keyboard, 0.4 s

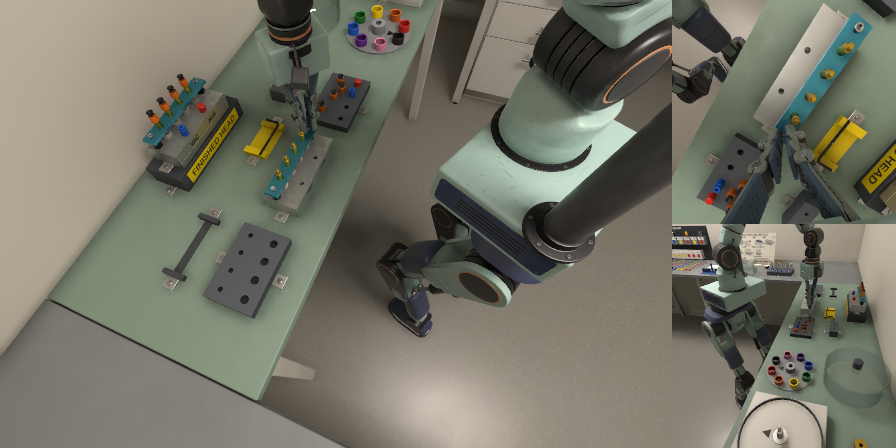R -83 488 462, -1 100 0, -90 -1 -44, 7. Camera 1430, -5 90 44, 100 5 0

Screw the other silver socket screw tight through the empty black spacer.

> f1 e48 x7
